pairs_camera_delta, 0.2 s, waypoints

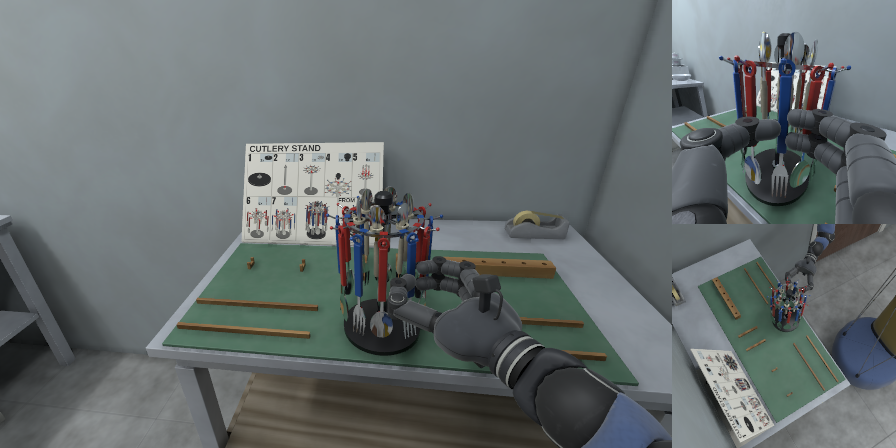R 121 82 544, -42 -36 83, 90 -23 36, 6, tips 0 -15 159, 15 13 160, -15 13 160. Base. Camera 504, -5 -89 -44

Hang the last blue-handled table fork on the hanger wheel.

position x=+12 y=-4 z=+8 rotation rx=-0.5 ry=-8.7 rz=-4.3 grip=-6 thumb thumb_x=+0 thumb_y=+5 thumb_z=-3 index index_x=+0 index_y=-4 index_z=-2 middle middle_x=+0 middle_y=-4 middle_z=-2 | base forward=+0 left=+0 turn_left=+0.0
